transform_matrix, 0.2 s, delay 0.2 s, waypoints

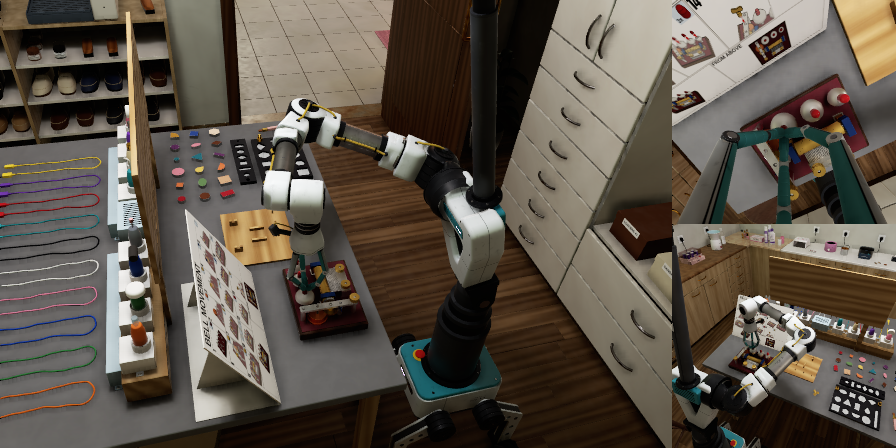R 506 1 100, 0 0 -100, -87 -50 0, 0, tips 0 -4 199, 4 3 199, -6 3 200. Base. Camera 758 982 1228, -23 -71 -67, -96 26 6
matrix: 0.500 -0.866 0.001 0.506 -0.866 -0.500 0.003 0.001 -0.002 -0.002 -1.000 0.100; gripper: 0.000; thumb: 0.000 -0.004 0.199; index: 0.004 0.003 0.199; middle: -0.006 0.003 0.200
base: 0.000 0.000 0.000

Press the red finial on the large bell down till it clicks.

matrix: 0.501 -0.865 0.004 0.505 -0.865 -0.501 -0.003 -0.004 0.004 -0.002 -1.000 0.105; thumb: 0.000 -0.003 0.197; index: 0.000 0.000 0.197; middle: -0.002 0.001 0.197
